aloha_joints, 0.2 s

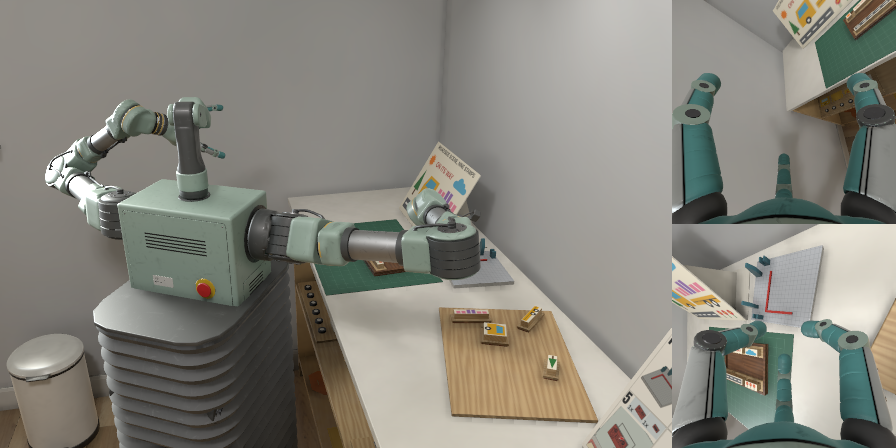R joints 60 107 -63 133 -137 61 31, 398 -513 134, 69 -17 -70, -71 2 -70, 46, tips 0 -31 146, 27 16 147, -26 16 146. L joints 84 63 -33 139 -126 90 -99, 438 190 365, 77 -52 -37, -64 -64 -43, 142, tips 0 82 147, 71 -41 147, -71 -41 147. Torso joints 255. Base. Camera -1076 -716 846, 86 31 -40, 33 -94 -1
[1.465, 1.092, -0.575, 2.429, -2.194, 1.573, -1.735, 1.00, 0.000, 0.082, 0.147, 0.071, -0.041, 0.147, -0.071, -0.041, 0.147, 1.055, 1.876, -1.099, 2.322, -2.396, 1.059, 0.536, 0.32, 0.000, -0.031, 0.146, 0.027, 0.016, 0.147, -0.026, 0.016, 0.146, 0.255, 0.000, 0.000, 0.000]

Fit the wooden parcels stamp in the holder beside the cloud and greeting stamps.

[1.463, 1.092, -0.575, 2.430, -2.195, 1.572, -1.734, 1.00, 0.000, 0.082, 0.147, 0.071, -0.041, 0.147, -0.071, -0.041, 0.147, 0.947, 1.979, -1.011, 2.225, -2.121, 1.158, 0.081, 0.32, 0.000, -0.032, 0.146, 0.026, 0.015, 0.147, -0.026, 0.016, 0.146, 0.256, 0.000, 0.000, 0.000]
